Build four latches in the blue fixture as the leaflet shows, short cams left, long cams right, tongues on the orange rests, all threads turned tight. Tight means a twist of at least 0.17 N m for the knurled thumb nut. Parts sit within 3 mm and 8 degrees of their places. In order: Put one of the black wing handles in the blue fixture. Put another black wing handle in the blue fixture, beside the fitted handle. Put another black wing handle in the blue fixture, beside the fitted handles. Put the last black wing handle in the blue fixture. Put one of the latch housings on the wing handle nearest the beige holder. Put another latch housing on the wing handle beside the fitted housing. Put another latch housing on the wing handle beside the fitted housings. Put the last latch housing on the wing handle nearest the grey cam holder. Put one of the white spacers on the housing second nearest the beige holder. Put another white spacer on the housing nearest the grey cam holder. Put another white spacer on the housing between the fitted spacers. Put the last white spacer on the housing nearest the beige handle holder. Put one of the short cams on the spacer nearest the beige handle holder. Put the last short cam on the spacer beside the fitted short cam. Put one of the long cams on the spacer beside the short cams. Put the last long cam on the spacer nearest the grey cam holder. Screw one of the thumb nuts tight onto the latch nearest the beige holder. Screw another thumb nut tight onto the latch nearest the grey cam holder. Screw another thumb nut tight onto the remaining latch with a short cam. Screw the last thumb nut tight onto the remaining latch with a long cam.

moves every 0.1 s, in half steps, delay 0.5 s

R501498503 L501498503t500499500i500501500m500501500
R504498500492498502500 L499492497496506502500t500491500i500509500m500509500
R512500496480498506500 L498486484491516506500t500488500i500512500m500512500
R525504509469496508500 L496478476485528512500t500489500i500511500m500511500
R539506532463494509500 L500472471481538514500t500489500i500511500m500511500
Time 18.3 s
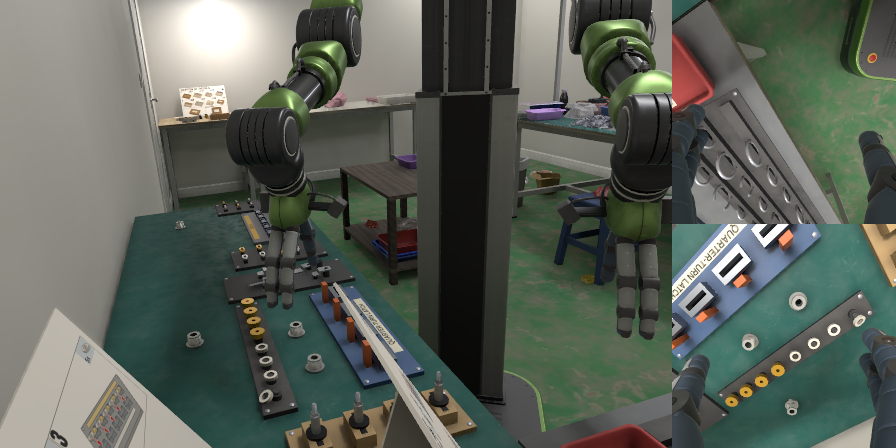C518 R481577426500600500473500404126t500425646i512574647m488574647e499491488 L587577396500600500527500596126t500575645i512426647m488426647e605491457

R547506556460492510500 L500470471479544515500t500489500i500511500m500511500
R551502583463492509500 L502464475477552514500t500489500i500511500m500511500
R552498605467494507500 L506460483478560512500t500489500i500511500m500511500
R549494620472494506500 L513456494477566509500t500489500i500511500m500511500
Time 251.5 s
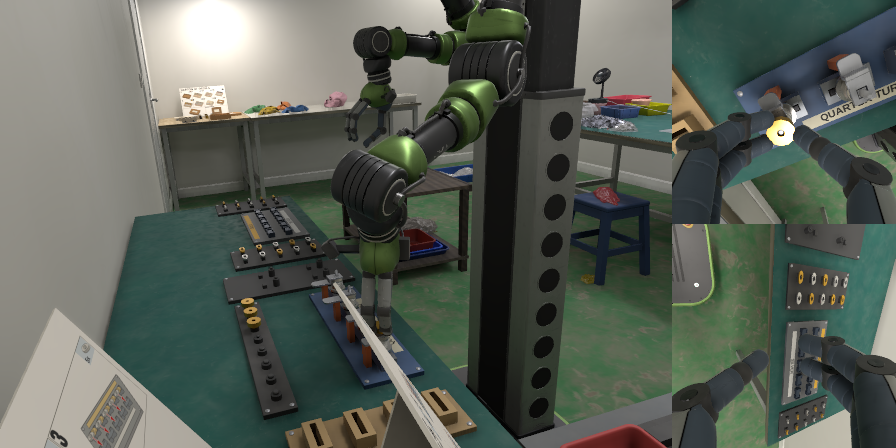C518 R514549574458588478422452460026t500478645i512521647m488521647e599492621 L512594418498600497534503594016t500516645i512483647m488484646e562509464

L502500497498636496500
L502498497497636498500
L501498498496636499500
L500498497497636500500
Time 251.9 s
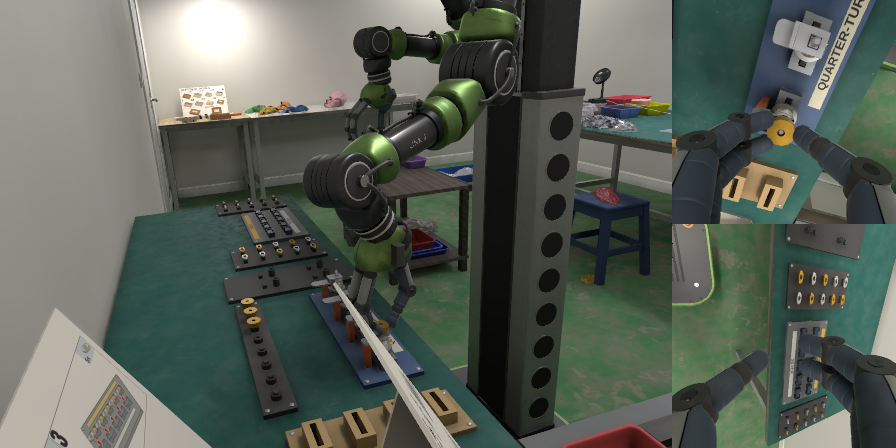C518 R514549574458588478422452460026t500478645i512521647m488521647e599492621 L512594418496600499591504542016t500516645i512483647m488484646e559509466

L500500497497636500500
L500500497497636500500
L498500499496636502500
L498498499496636502500
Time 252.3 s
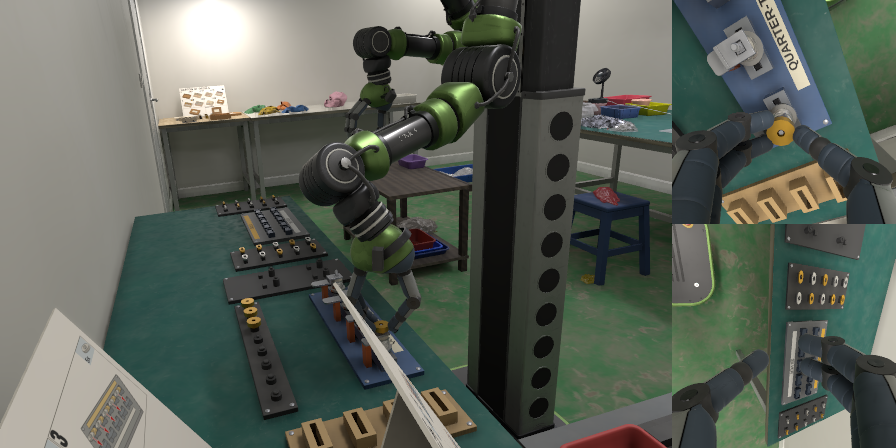C518 R514549574458588478422452460026t500478645i512521647m488521647e599492621 L512594418498600502594503466016t500516645i512483647m488484646e561511471

L498498499496634502500
L500500500498628503500
L500500500498616503500
L498500499497596505500
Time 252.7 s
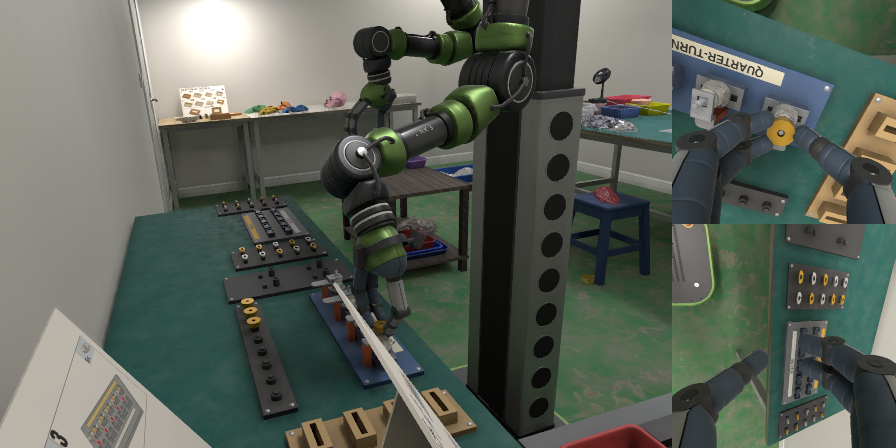C518 R514549574458588478422452460026t500478645i512521647m488521647e599492621 L512594417500600504542503409016t500516645i512483647m488484646e571513479

L497498498497562505500
hold
hold
hold
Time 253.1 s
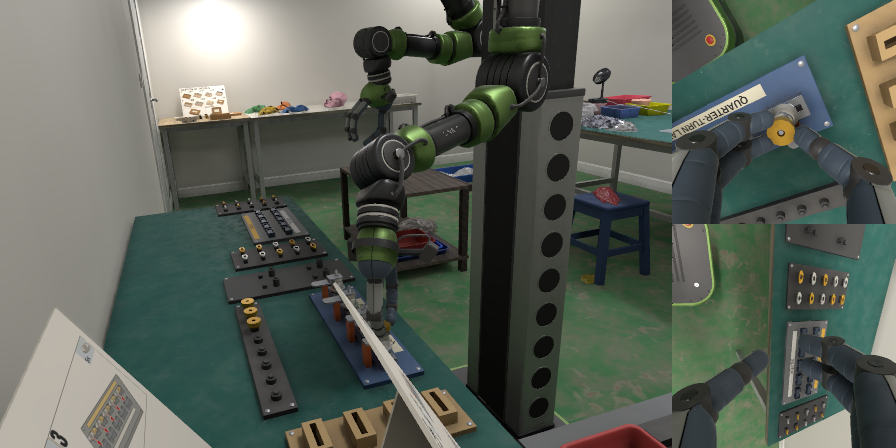C518 R514549574458588478422452460026t500478645i512521647m488521647e599492621 L512594418502600504467504406016t500516645i512483647m488484646e580514485

hold
hold
hold
hold
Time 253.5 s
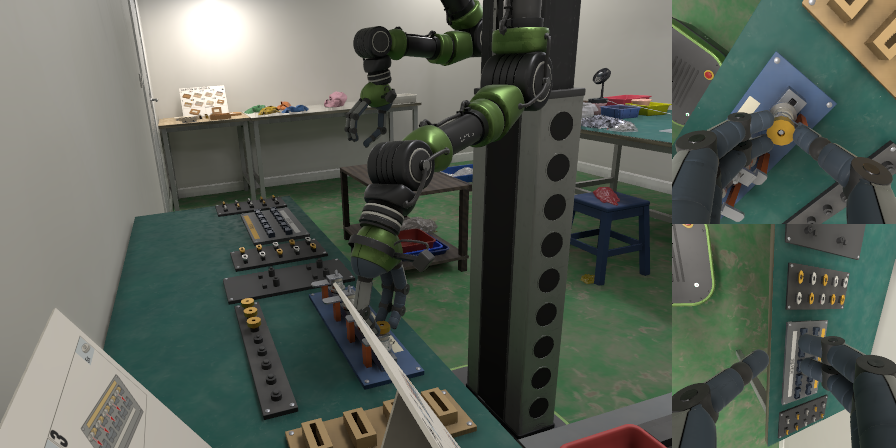C518 R514549574458588478422452460026t500478645i512521647m488521647e599492621 L511594417501600502437502423016t500516645i512483647m488484646e582514487

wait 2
L501498498498498499500t500495498i500505499m500504499
L501498498498492499500t500499500i500501500m500501500
L501498498500464500500t500501500i500499500m500499500
L502498501500432500500t500502500i500498500m500498500
L503498500500400500500t500503500i500496500m500496500
L503498500498380499500t500503500
L501498498498368499500t500503500i500498500
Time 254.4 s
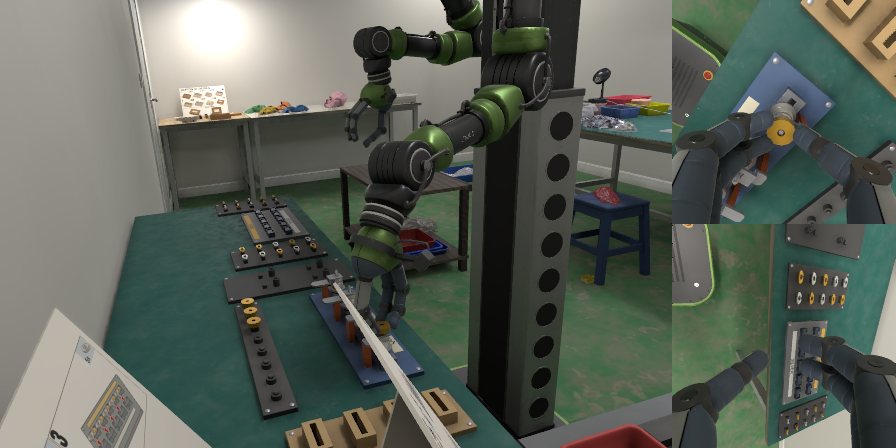C518 R514549574458588478422452460026t500478645i512521647m488521647e599492621 L511594417501600501437502422016t500517645i512483647m488484646e582514487

L501498498497360500500
L501498498497358500500
L503498500498356499500m500499500
L502498501500356497500
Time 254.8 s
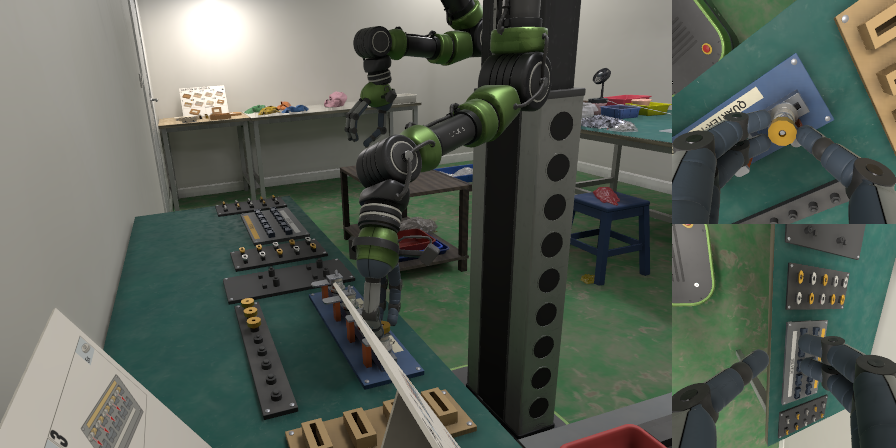C518 R514549574458588478422452460026t500478645i512521647m488521647e599492621 L512594417501600503473503404022t500520646i512480647m488481647e581514486

L500498503501356498500
L502498504501356498500
L501498506503358500500
L501498506502358501500
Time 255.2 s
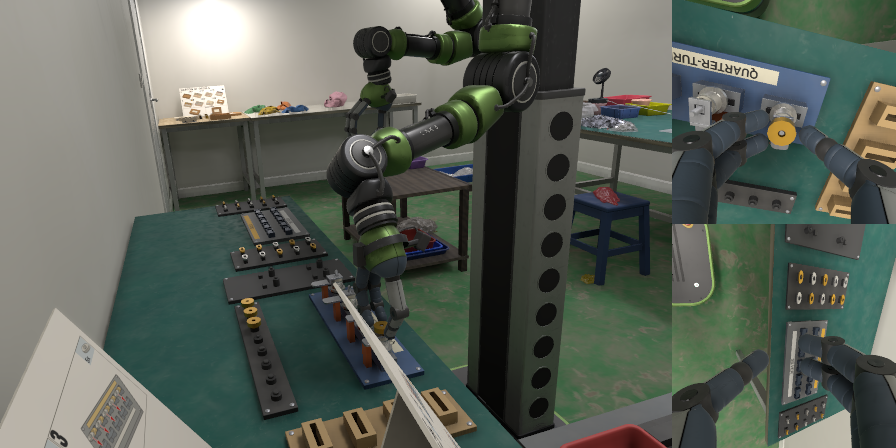C518 R514549574458588478422452460026t500478645i512521647m488521647e599492621 L512594417498600501551502414026t500522646i512479647m488479647e573514481

L501498506501358506500
L501498506501356506500
L500496503501356506500
L500496503504356501500
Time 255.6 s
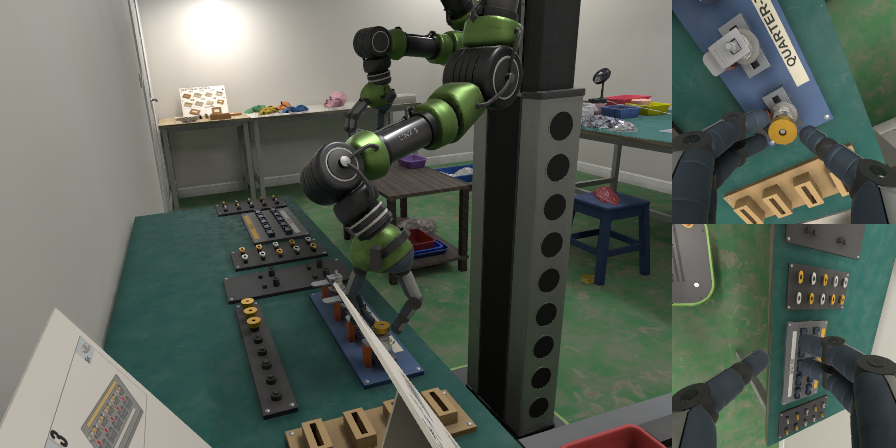C518 R514549574458588478422452460026t500478645i512521647m488521647e599492621 L512594417498600499598502481027t500522646i512479647m488478647e562511472

L500498503507358500500
L498498503507358500500
L498500503504358501500
L499498502502356501500
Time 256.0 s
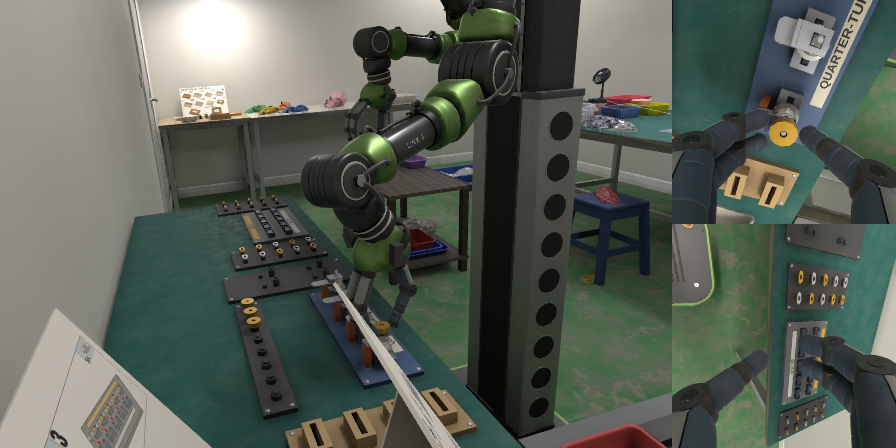C518 R514549574458588478422452460026t500478645i512521647m488521647e599492621 L512594418497600496573505568027t500522646i512479647m488478647e559509465

L499498502502356501500
L500498500500356503500
L500498500499358502500
L500498500499358502500
